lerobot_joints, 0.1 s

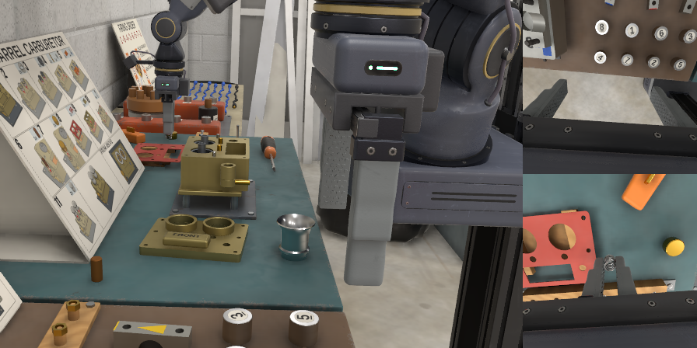R joints 15 46 -8 89 -20 39 -5, 496 -361 829, 1 0 -100, -1 -100 0, 14. L joints 39 14 -23 93 -5 57 -59, 260 587 989, 0 0 -100, 0 -100 0, 110. Torso joints 542. Base. Camera 331 936 1128, -4 -95 -30, -100 3 5
{"right_j1.pos": 15.3, "right_j2.pos": 45.7, "right_j3.pos": -8.1, "right_j4.pos": 89.4, "right_j5.pos": -20.4, "right_j6.pos": 39.2, "right_j7.pos": -5.1, "right_grip.pos": 13, "left_j1.pos": 39.0, "left_j2.pos": 14.0, "left_j3.pos": -23.4, "left_j4.pos": 92.6, "left_j5.pos": -4.9, "left_j6.pos": 56.9, "left_j7.pos": -58.9, "left_grip.pos": 100, "t1.pos": 541.5, "forward.pos": 0.0, "left.pos": 0.0, "turn_left.pos": 0.0}

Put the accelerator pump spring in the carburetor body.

{"right_j1.pos": 9.4, "right_j2.pos": 41.5, "right_j3.pos": -9.7, "right_j4.pos": 97.3, "right_j5.pos": -21.2, "right_j6.pos": 37.3, "right_j7.pos": 0.4, "right_grip.pos": 10, "left_j1.pos": 39.0, "left_j2.pos": 14.0, "left_j3.pos": -23.4, "left_j4.pos": 92.6, "left_j5.pos": -4.9, "left_j6.pos": 56.9, "left_j7.pos": -58.9, "left_grip.pos": 100, "t1.pos": 541.5, "forward.pos": 0.0, "left.pos": 0.2, "turn_left.pos": 0.0}
